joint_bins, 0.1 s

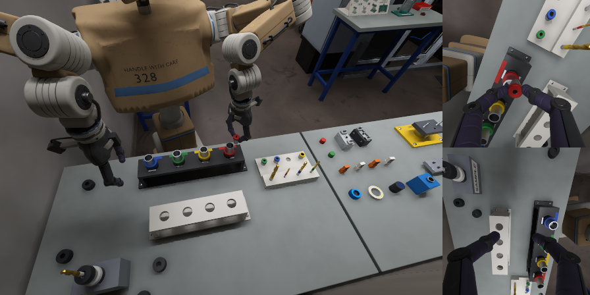R joints 135 16 -123 89 -74 43 -11, 416 -210 291, 0 0 -100, -97 23 0, 52, tips 0 -35 146, 0 34 146. L joints 120 17 -111 104 -71 24 10, 377 160 196, 1 0 -100, 97 24 1, 17, tips 0 15 145, 0 -18 146. Torso joints 548. Base. Camera 752 -92 738, -53 27 -81, 43 90 2

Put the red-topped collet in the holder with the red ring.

128 128 128 128 128 128 128 106 128 128 128 128 128 128 126 126 128 129 130 126 127 4 128 128 128 128 128 128 128 128 128 128
